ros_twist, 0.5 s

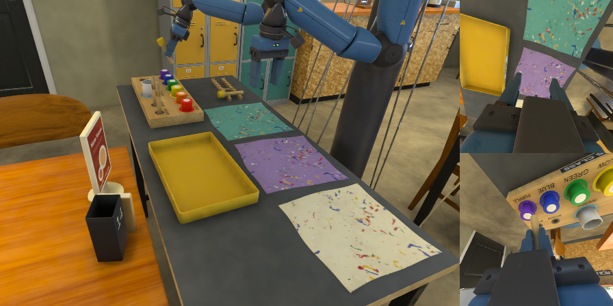R 579 -401 155, 43 -6 -90, 6 100 -4, 14. L 351 132 214, 4 -3 -100, -96 -26 -3, 60. Base. Camera 663 914 509, -23 -81 -54, -97 24 5

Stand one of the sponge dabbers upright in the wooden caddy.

right_twist: {linear: {x: 0.141, y: -0.013, z: -0.003}, angular: {x: 0.01, y: -0.63, z: -0.08}}
right_gripper: {position: 0.009}
left_twist: {linear: {x: 0.000, y: 0.000, z: 0.000}, angular: {x: 0.00, y: 0.00, z: 0.00}}
left_gripper: {position: 0.060}
cmd_vel: {linear: {x: 0.000, y: 0.000}, angular: {z: 0.000}}
